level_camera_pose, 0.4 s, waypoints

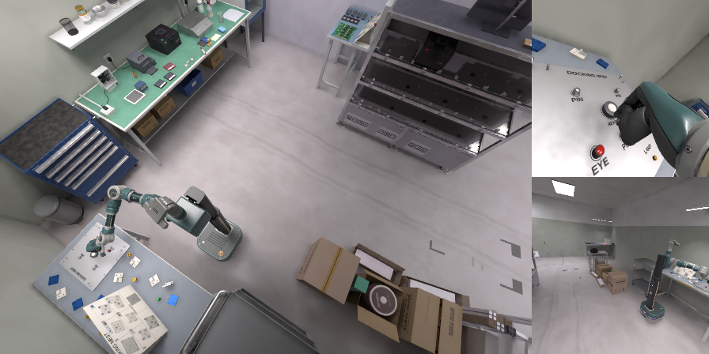R -1211 1662 171, -29 94 -16, -92 -32 -23, 0, tips 21 44 80, 17 48 124, 6 44 75, -10 40 66, -23 38 60. Base. Camera 2585, 1 91 42, 100 -1 0
R197916293471594484408468477000t500500500i500500500m500500500r500500500l500500500 B500500500

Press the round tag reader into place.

R186920290471594483408467477000
